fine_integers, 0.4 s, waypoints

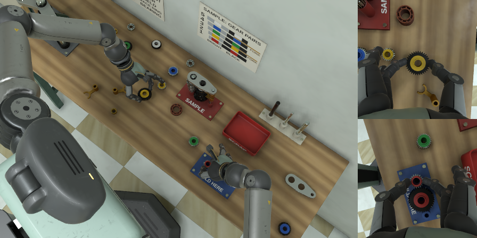R 448 -50 56, 0 47 -89, 100 -1 0, 23, tips 0 -23 144, 23 78 145, 0 18 147, -23 78 145. L 446 318 53, 8 -46 -88, -99 -16 0, 43, tips 0 32 145, 23 -78 145, 0 -28 146, -23 -78 145. Base. Camera 154 -229 1448, 22 26 -94, 76 -65 0
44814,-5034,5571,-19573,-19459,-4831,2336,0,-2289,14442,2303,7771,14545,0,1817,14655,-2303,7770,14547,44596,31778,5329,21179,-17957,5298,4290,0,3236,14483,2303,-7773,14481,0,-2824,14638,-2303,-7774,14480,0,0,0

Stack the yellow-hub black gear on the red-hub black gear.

44808,-5059,5547,-19570,-19458,-4829,2786,0,-2580,14458,2303,7761,14553,0,2112,14671,-2303,7707,14542,44879,24011,7361,20828,-18276,5204,2794,0,1572,14079,2303,-7751,14478,0,-350,13829,-2303,-7753,14476,5,-1,-4
